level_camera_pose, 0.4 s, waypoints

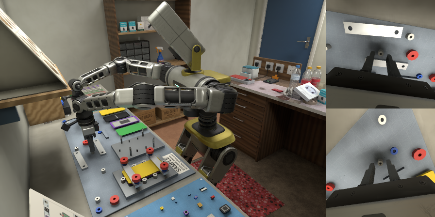R -474 533 1044, 0 100 0, -11 0 99, 32. L -340 530 771, 0 100 0, -45 0 89, 32. Base. Camera 1425, -1 42 91, 100 3 0
R381633511500600500489500599032 L415632443500600500455500589032 B500500500

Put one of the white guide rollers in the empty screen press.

R382633511 L415638443500600500455500589032
